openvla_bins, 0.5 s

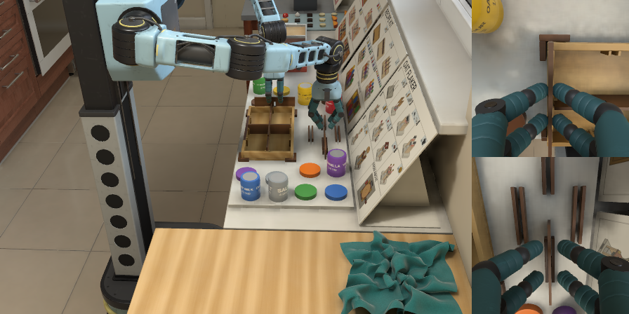R 261 -104 1680, 6 84 54, 99 1 -12, 13, tips 19 -15 131, 19 15 131, -19 15 131, -19 -15 131. L 125 -190 1850, 5 84 53, -10 54 -84, 3, tips 19 9 131, 19 -10 131, -19 -10 131, -19 9 131. Base. Camera 1673, -5 -84 -54

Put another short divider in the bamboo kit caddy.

128 128 128 128 128 128 32 128 128 128 128 128 128 128 128 128 128 128 128 127 112 116 128 128 128 0 128 117 123 128 144 119 128 144 119 128 112 120 128 128 128
